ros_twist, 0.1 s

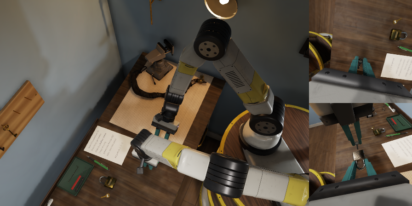R 491 -272 105, 46 45 -77, 70 -71 0, 31. L 562 -203 108, -1 0 -100, 69 -72 0, 18. Camera 619 198 1313, -13 -49 -86, -94 32 -4

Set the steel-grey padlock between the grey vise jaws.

right_twist: {linear: {x: -0.045, y: -0.052, z: 0.057}, angular: {x: -0.11, y: 0.17, z: -0.09}}
right_gripper: {position: 0.000}
left_twist: {linear: {x: 0.005, y: -0.002, z: -0.089}, angular: {x: 0.02, y: 0.01, z: 0.00}}
left_gripper: {position: 0.001}
